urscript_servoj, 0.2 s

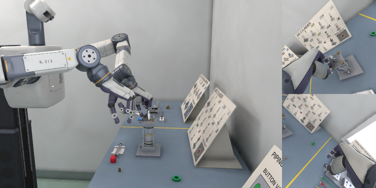R joints 129 83 -122 117 82 -61 26, 501 -370 273, 0 0 -100, 98 17 0, 12, tips 15 28 124, 16 66 126, 7 44 74, -10 40 66, -22 39 60. L joints 108 18 -117 109 61 -71 106, 538 23 175, 0 0 -100, -99 -11 0, 0, tips 16 -35 124, 16 -56 125, 7 -44 65, -9 -41 58, -21 -40 52. Torso joints 710. Base. Camera 629 -1146 517, -9 98 -20, 100 9 -1
servoj([2.2576, 1.4462, -2.1247, 2.0379, 1.4337, -1.0606, 0.4597]) # right
rq_move(223) # right
set_thumb([0.015, 0.028, 0.124]) # right
set_index([0.016, 0.066, 0.126]) # right
set_middle([0.007, 0.044, 0.074]) # right
set_ring([-0.010, 0.040, 0.066]) # right
set_little([-0.022, 0.039, 0.060]) # right
servoj([1.8810, 0.3163, -2.0398, 1.9007, 1.0656, -1.2391, 1.8491]) # left
rq_move(255) # left
set_thumb([0.016, -0.035, 0.124]) # left
set_index([0.016, -0.056, 0.125]) # left
set_middle([0.007, -0.044, 0.065]) # left
set_ring([-0.009, -0.041, 0.058]) # left
set_little([-0.021, -0.040, 0.052]) # left
set_torso([0.710])
set_base([0.000, 0.000, 0.0000])

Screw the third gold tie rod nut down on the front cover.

servoj([2.2588, 1.4487, -2.1240, 2.0385, 1.4340, -1.0626, 0.4575]) # right
set_index([0.015, 0.066, 0.126]) # right
set_middle([0.006, 0.043, 0.073]) # right
set_little([-0.021, 0.039, 0.060]) # right
servoj([1.8847, 0.4067, -2.0527, 1.9415, 1.0034, -1.0366, 1.5810]) # left
set_thumb([0.016, -0.044, 0.121]) # left
set_index([0.018, -0.045, 0.122]) # left
set_middle([0.007, -0.045, 0.063]) # left
set_ring([-0.010, -0.041, 0.057]) # left
set_base([0.000, 0.000, 0.0001])
